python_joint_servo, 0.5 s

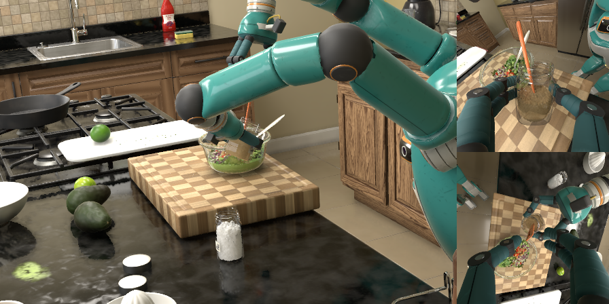R joints 151 21 -78 54 125 -86 14, 455 203 271, 6 35 -94, 51 79 33, 36, tips 0 -27 145, 12 26 147, -12 26 147. L joints -6 139 11 91 16 73 145, 472 238 160, -3 -84 -54, -94 20 -27, 46, tips 0 35 145, 12 -29 146, -12 -28 146. Torso joints 399. Camera -106 1622 599, 39 -87 -30, -92 -38 -8
right.servo_j([2.637, 0.362, -1.365, 0.951, 2.180, -1.495, 0.238])
right.gripper.move(0.036)
right.move_thumb(0.000, -0.027, 0.145)
right.move_index(0.012, 0.026, 0.147)
right.move_middle(-0.012, 0.026, 0.147)
left.servo_j([-0.098, 2.420, 0.198, 1.582, 0.283, 1.275, 2.525])
left.gripper.move(0.046)
left.move_thumb(0.000, 0.035, 0.145)
left.move_index(0.012, -0.029, 0.146)
left.move_middle(-0.012, -0.028, 0.146)
torso.move(0.399)

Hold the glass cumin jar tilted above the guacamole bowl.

right.servo_j([2.633, 0.355, -1.368, 0.946, 2.170, -1.477, 0.252])
right.move_thumb(0.000, -0.027, 0.146)
left.servo_j([-0.089, 2.415, 0.192, 1.590, 0.283, 1.269, 2.526])
left.gripper.move(0.032)
left.move_thumb(0.000, 0.000, 0.132)
left.move_index(0.012, 0.000, 0.136)
left.move_middle(-0.012, 0.001, 0.136)
